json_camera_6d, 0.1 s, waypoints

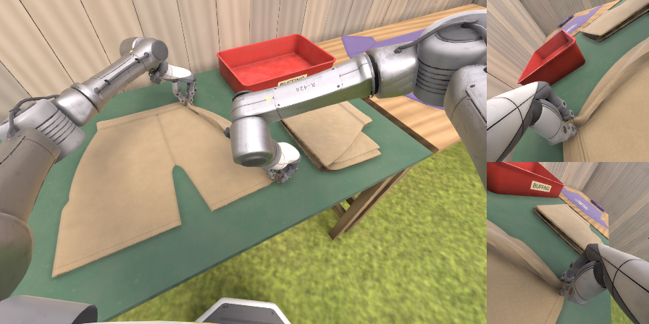R 93 32 640, -1 62 79, 82 -45 36, 0, tips 16 38 134, 25 53 135, 7 54 135, -11 51 132. L -203 -227 843, 0 61 79, -82 46 -35, 2, tips 16 -35 135, 25 -53 135, 6 -55 136, -11 -52 132. Base. Head 6 52. Camera 540, 0 -62 -79
{"right": {"position": [0.093, 0.032, 0.640], "rotation": [-0.576, -0.646, 0.501, 0.817, -0.451, 0.359], "gripper": 0.000, "thumb": [0.016, 0.038, 0.134], "index": [0.025, 0.053, 0.135], "middle": [0.007, 0.054, 0.135], "ring": [-0.011, 0.051, 0.132]}, "left": {"position": [-0.203, -0.227, 0.843], "rotation": [0.575, 0.646, -0.502, -0.818, 0.456, -0.350], "gripper": 0.002, "thumb": [0.016, -0.035, 0.135], "index": [0.025, -0.053, 0.135], "middle": [0.006, -0.055, 0.136], "ring": [-0.011, -0.052, 0.132]}, "base": [0.000, 0.000, 0.000], "head": [0.099, 0.900]}

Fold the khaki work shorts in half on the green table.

{"right": {"position": [0.091, 0.035, 0.641], "rotation": [-0.576, -0.645, 0.502, 0.817, -0.453, 0.357], "gripper": 0.000, "thumb": [0.020, 0.070, 0.119], "index": [0.020, 0.034, 0.126], "middle": [0.006, 0.043, 0.130], "ring": [-0.011, 0.051, 0.132]}, "left": {"position": [-0.205, -0.224, 0.846], "rotation": [0.580, 0.635, -0.510, -0.814, 0.457, -0.358], "gripper": 0.000, "thumb": [0.020, -0.071, 0.119], "index": [0.020, -0.034, 0.126], "middle": [0.005, -0.045, 0.130], "ring": [-0.011, -0.051, 0.132]}, "base": [0.000, 0.000, 0.000], "head": [0.092, 0.900]}
